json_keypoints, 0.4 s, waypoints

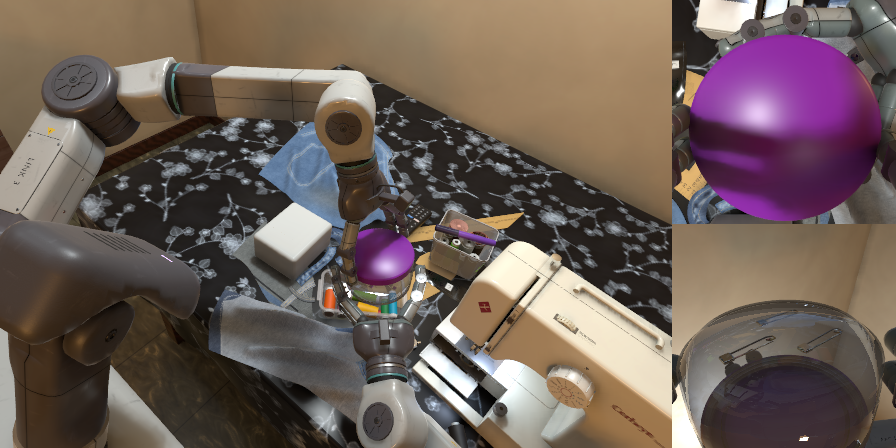R 600 -42 194, 75 65 8, -64 75 -17, 125, tips 0 -72 146, 12 70 147, -12 70 147. L 604 -26 242, 6 -36 -93, -100 0 -6, 110, tips 0 65 146, 12 -63 147, -12 -62 147. Camera 190 -212 770, 57 37 -73, 63 -77 10
{"right": {"points": [509.9, -120.9, 184.2, 646.2, -97.0, 206.7, 554.2, 12.1, 182.1], "thumb": [0.0, -71.7, 145.8], "index": [11.5, 70.2, 147.0], "middle": [-11.5, 70.2, 147.0]}, "left": {"points": [596.9, 17.6, 353.2, 539.2, -25.6, 237.3, 669.1, -25.7, 245.8], "thumb": [0.0, 64.5, 146.3], "index": [11.5, -63.2, 147.0], "middle": [-11.5, -62.2, 147.2]}}

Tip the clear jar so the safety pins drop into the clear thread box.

{"right": {"points": [510.2, -121.3, 184.0, 642.2, -92.6, 205.3, 558.9, 6.5, 183.0], "thumb": [0.0, -64.1, 145.8], "index": [11.5, 58.9, 147.5], "middle": [-11.5, 59.5, 147.3]}, "left": {"points": [596.9, 17.7, 353.4, 546.4, -25.6, 237.9, 662.0, -25.7, 245.5], "thumb": [0.0, 38.4, 148.4], "index": [11.5, -41.6, 149.1], "middle": [-11.5, -41.3, 149.2]}}
